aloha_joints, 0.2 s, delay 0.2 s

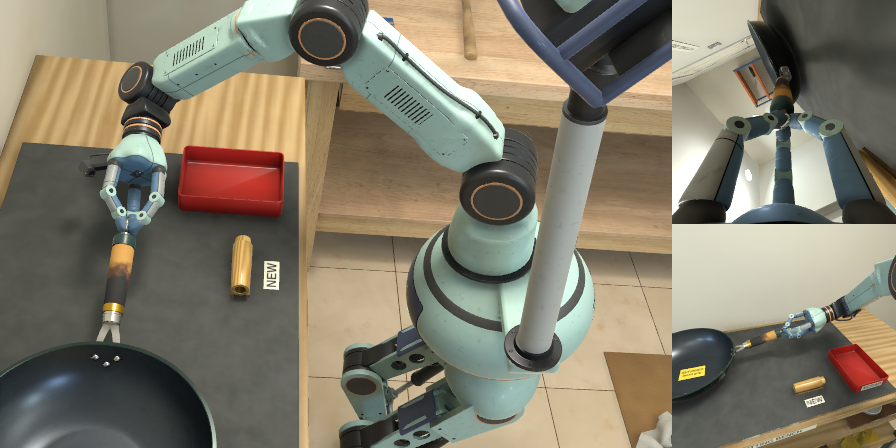R joints 10 40 84 72 90 98, 532 145 135, -5 96 -26, -78 -20 -59, 0, tips 0 -7 145, 4 9 145, -5 2 144. Torso joints 248. Base. Camera 312 1032 1102, -7 -70 -72, -99 -4 13
[0.169, 0.696, 1.472, 1.250, 1.566, 1.703, 0.00, 0.000, -0.007, 0.145, 0.004, 0.009, 0.145, -0.005, 0.002, 0.144, 0.248, 0.000, 0.000, 0.000]

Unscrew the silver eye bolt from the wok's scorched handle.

[0.167, 0.697, 1.469, 1.250, 1.557, 0.766, 0.00, 0.000, -0.001, 0.143, -0.001, 0.000, 0.140, 0.001, -0.001, 0.140, 0.248, 0.000, 0.000, 0.000]
